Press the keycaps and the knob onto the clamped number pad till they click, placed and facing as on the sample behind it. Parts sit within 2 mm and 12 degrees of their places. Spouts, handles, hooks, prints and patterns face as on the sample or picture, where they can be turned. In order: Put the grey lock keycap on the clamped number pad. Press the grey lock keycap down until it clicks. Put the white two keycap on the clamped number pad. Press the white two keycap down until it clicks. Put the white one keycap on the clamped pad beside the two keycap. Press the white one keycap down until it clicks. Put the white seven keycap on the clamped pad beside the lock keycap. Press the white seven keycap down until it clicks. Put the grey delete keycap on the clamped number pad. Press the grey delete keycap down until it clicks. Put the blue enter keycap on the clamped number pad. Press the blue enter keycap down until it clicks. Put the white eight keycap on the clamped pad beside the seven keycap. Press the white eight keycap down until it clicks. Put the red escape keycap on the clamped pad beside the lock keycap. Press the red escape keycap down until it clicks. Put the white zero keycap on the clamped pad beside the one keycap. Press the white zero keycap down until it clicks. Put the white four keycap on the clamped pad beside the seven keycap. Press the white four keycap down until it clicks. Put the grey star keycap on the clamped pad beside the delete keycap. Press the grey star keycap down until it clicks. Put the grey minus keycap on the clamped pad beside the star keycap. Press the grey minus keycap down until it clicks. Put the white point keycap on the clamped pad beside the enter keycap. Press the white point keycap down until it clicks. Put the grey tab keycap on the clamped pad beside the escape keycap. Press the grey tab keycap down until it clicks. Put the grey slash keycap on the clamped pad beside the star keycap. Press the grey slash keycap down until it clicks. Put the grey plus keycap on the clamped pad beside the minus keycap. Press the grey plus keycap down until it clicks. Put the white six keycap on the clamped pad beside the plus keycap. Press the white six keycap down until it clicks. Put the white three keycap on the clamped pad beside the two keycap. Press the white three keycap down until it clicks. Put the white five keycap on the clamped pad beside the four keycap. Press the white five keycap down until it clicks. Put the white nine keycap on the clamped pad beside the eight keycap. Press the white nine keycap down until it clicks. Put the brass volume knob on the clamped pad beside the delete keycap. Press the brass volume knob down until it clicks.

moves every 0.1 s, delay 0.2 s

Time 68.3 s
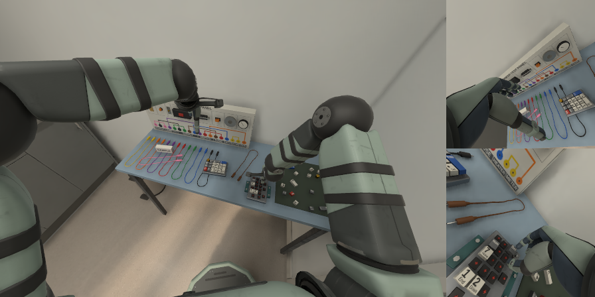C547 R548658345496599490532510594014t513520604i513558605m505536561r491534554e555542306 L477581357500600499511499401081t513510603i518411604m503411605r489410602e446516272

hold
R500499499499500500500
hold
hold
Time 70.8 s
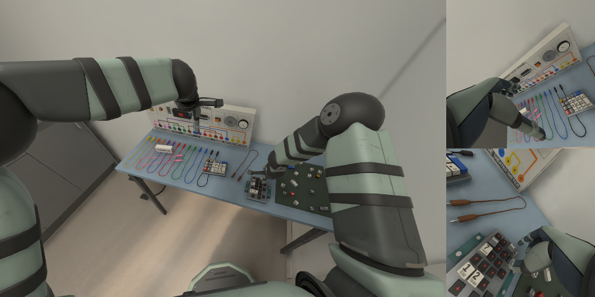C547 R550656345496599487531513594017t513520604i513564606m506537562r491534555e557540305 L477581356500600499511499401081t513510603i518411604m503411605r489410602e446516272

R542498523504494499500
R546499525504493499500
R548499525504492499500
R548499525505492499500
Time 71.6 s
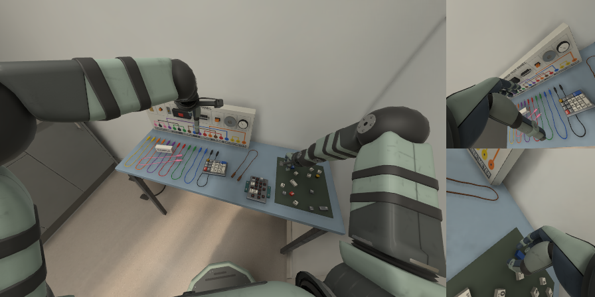C547 R585656364500600497512503599014t513520604i513558605m506537562r491534555e580547302 L476581357500600499511499401081t513510603i518411604m503411605r489410602e445516272

R518500509
R508499504501499500500
hold
R499499499
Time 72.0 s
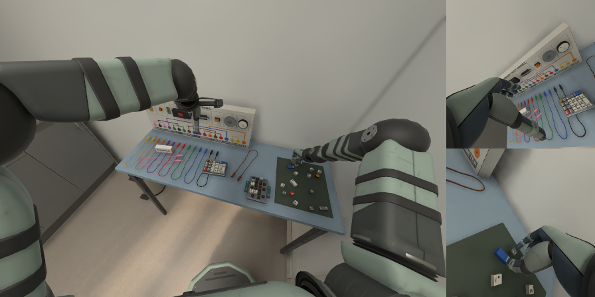C547 R595656369500600500508500600014t513520604i513558605m506537562r491534555e584552301 L476581356500600499511499401081t513510603i518411604m503411605r489410602e445516272

hold
hold
R499504499
R498509499
R497514499
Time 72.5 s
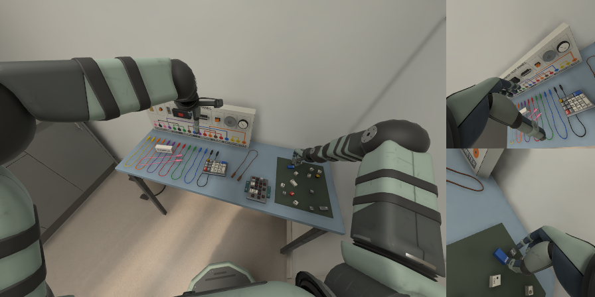C547 R595657369500600500508500600014t513520604i513558605m506537562r491534555e584553302 L476581357500600499511499401081t513510603i518411604m503411605r489410602e445516272

R497515499
R498516499
R499514499
R499510499
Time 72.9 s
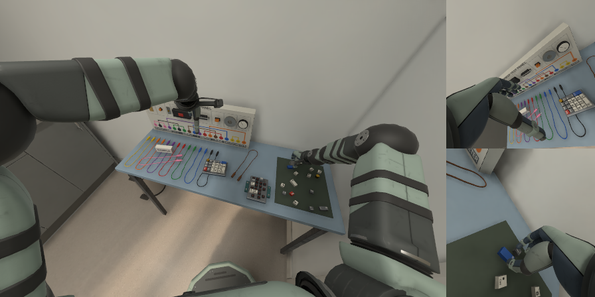C547 R594664369500600500508500600014t513520604i513558605m506537562r491534555e584558304 L476581356500600499511499401081t513510603i518411604m503411605r489410602e445516272

R499505499
R499501499
hold
hold
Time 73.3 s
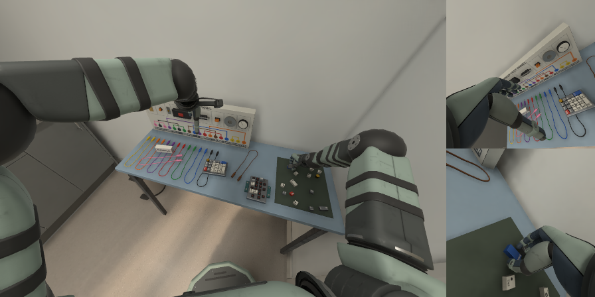C547 R594667369500600500508500600014t513520604i513558605m506537562r491534555e583561304 L476581356500600499511499401081t513510603i518411604m503411605r489410602e445516272

hold
Ri500498500
Rt500504500i500495500
hold
Rt500504500i500495500
Rt500504500i501495500
Rt500504500i501495500
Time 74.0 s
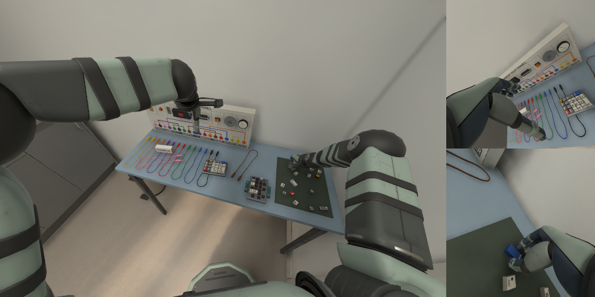C547 R594667369500600500508500600009t513524604i513554605m506537562r491534555e583561304 L476581356500600499511499401081t513510603i518411604m503411605r489410602e445516272

Rt500504500i501495500
Rt500503499i500496499
R500497499t500505498i500494498m500500497r500500498
R500488498
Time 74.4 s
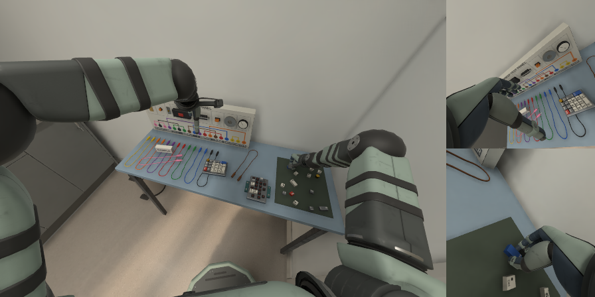C547 R594667370500600500508500600006t513525605i513551606m506537562r491534555e583561304 L476581356500600499511499401081t513510603i518411604m503411605r489410602e445516272

R499478498t500508498i501493498r500500497
R497475497500498499500m500500497
R494478494500496499500e504484493
R487484487500490500500t501507499m500500497r500500498e504485492
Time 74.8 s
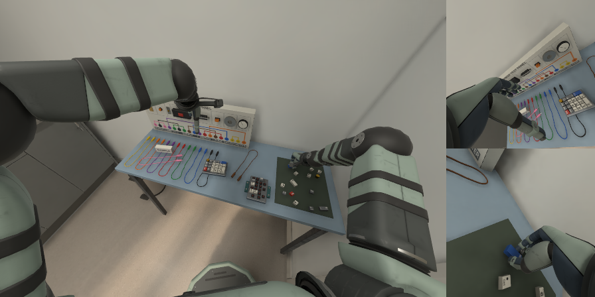C547 R594660369500600500507500600005t512526604i513550606m506537559r491534552e583555303 L476581356500600499511499401081t513510603i518411604m503411605r489410602e445516272

R478488480500483500500e503486493
R469493471500475500500e501487494
R461496464500469500500
R458498460500465500500r500501499
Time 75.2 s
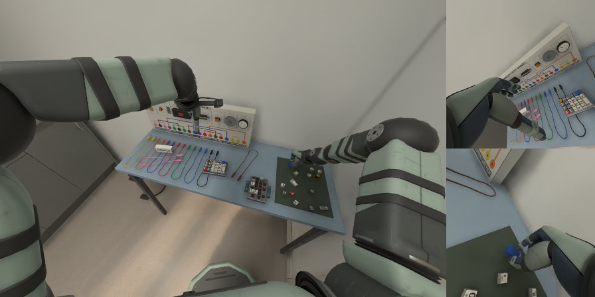C547 R587655364500600500489500599005t512526605i513551606m506537556r492534551e585548299 L476581356500600499511499401081t513510603i518411604m503411605r489410602e445516272

R456499459500464500500
R456500458500464500500
R456500459500464500500
R458502460500465500500
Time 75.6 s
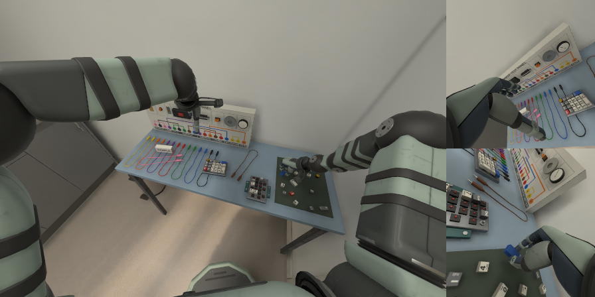C547 R570655348500600500443500582005t513526605i513551606m506537556r491535550e583545299 L476581357500600499511499401081t513510603i518411604m503411605r489410602e445516272

R459503461500466500500
R465504467500472500500
R472503474500478500500
R482502483500486500500
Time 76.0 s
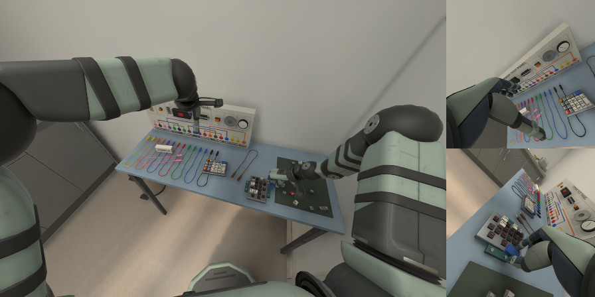C547 R553656332500600500411500546005t513526605i513551606m506537556r491535550e576544302 L476581357500600499511499401081t513510603i518411604m503411605r489410602e445516272

R491501491500492500500
hold
hold
hold
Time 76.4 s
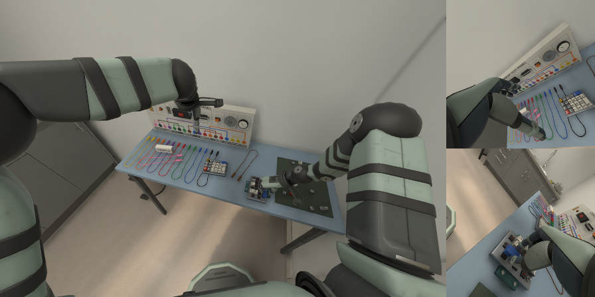C547 R547657326500600500404500529005t513526605i513551606m506537556r491535550e573544303 L477581357500600499511499401081t513510603i518411604m503411605r489410602e446516272

R499499499
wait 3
R499499499
hold
hold
R498503498500501500500
R498507498500502500500
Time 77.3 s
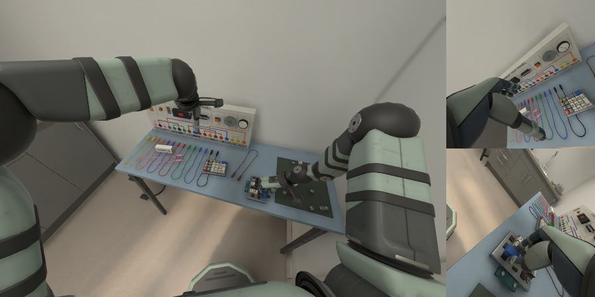C547 R547657326500600500404500529005t513526605i513551606m506537556r491535550e573544303 L476581357500600499511499401081t513510603i518411604m503411605r489410602e445516272

R499510498500502500500
R499510499
R499507499
R499503499
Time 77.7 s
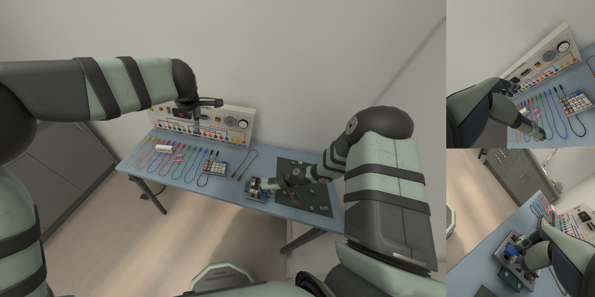C547 R546661326500600500405500531005t513526605i513551606m506537556r491535550e573547305 L476581357500600499511499401081t513510603i518411604m503411605r489410602e445516272

hold
hold
hold
R499500499t501504499i500497499
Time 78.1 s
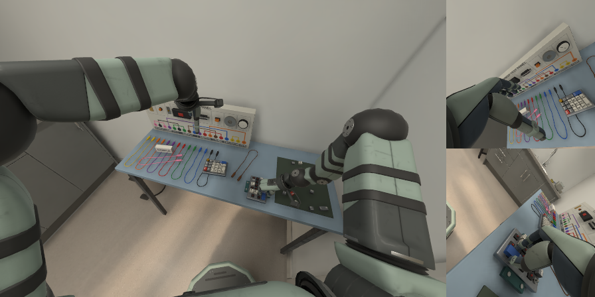C547 R546662326500600500405500531005t512526605i513550606m506537556r491535550e573548305 L476581357500600499511499401081t513510603i518411604m503411605r489410602e445516272

R500501499t501500500i500499500
Rt500499500i500501500
Rt500499500
Rt500499500i500501500
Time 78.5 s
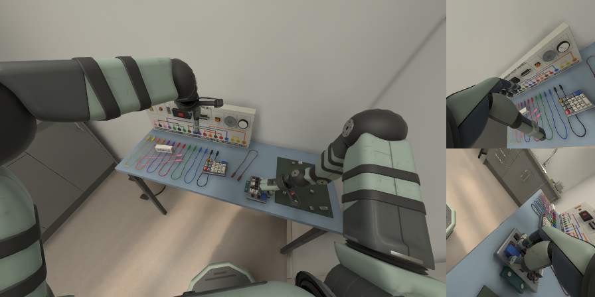C547 R546662326500600500405500531007t513525605i513552606m506537556r491535550e573549305 L476581357500600499511499401081t513510603i518411604m503411605r489410602e445516272

R499499499t500499500i500501500
R499496499t500495500i500506500
R499493499i500507500m500499502r500499503
R500492498500500499500i499505500m500500504r500499504
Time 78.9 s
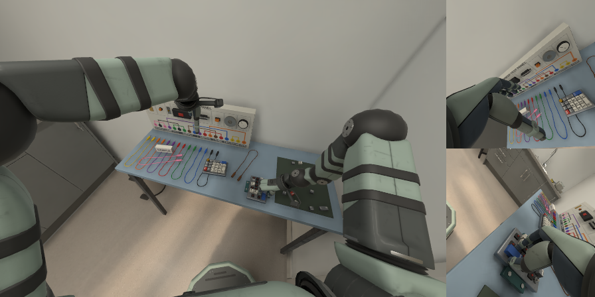C547 R546661326500600500405500531011t512522605i513555606m506537556r491535550e573548305 L476581357500600499511499401081t513510603i518411604m503411605r489410602e445516272

R502491498499500497500t500499500m500500504r500499504
R505492498498500494500m500500504r500500503
R508494498498500492500m500500502
R508496497498500492500m500500502
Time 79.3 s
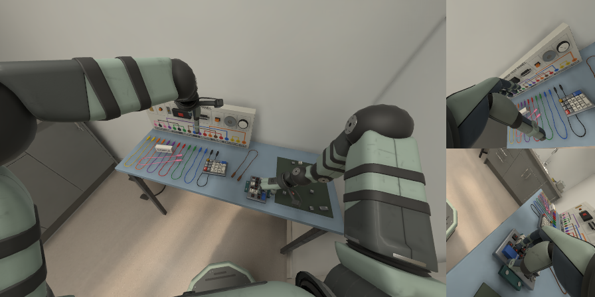C547 R548658326506600498405506531015t512520605i512559606m506536561r492534554e571544304 L476581357500600499511499401081t513510603i518411604m503411605r489410602e445516272

R506498497498500493500
R503499498
hold
hold
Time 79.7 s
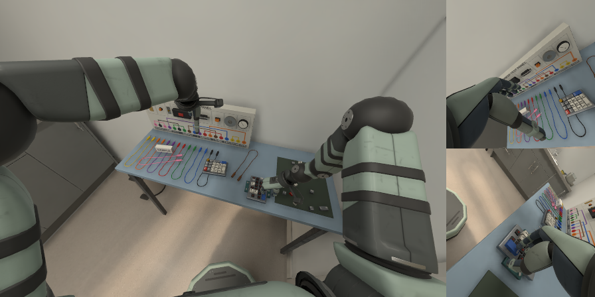C547 R551658325513599496406514531015t512520605i512559606m506536562r492534555e567541303 L477581357500600499511499401081t513510603i518411604m503411605r489410602e445516272

hold
R500502499
R500504499
R500506499
R499506499
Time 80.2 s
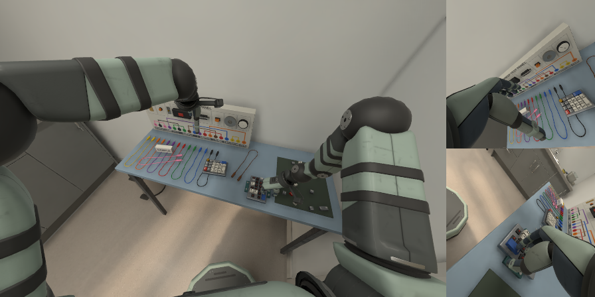C547 R551659325513599496406514531014t512520605i512558606m506536562r492534555e568542304 L477581357500600499511499401081t513510603i518411604m503411605r489410602e445516272

R500509498i500501500
R501511498
R503513498i500504501
R504515497i500506501
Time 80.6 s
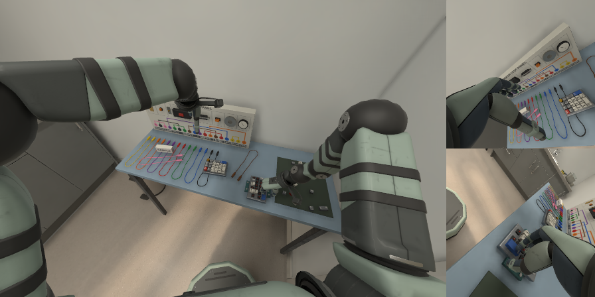C547 R550660327512599497406512531012t512520605i513553604m506536562r492534555e568544305 L477581357500600499511499401081t513510603i518411604m503411605r489410602e446516273

Ri500508502
Ri499511503
Ri499512504
Ri499514504
R506511495i499515504
R506503495i499517504
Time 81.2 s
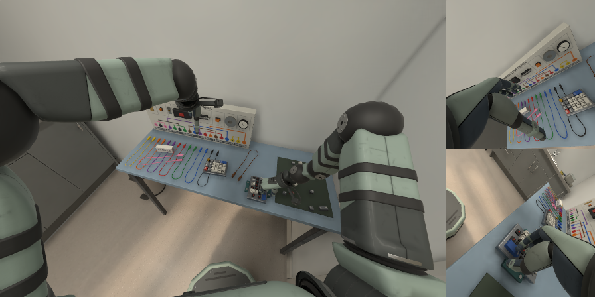C547 R550660327511599498406511531011t512520605i513552603m506536562r492534555e569545306 L477581357500600499511499401081t513510603i518411604m503411605r489410602e446516273

R505495495i499518504
R503492496i499516503
R501491498499501499500
R505491497500504500500i500495499
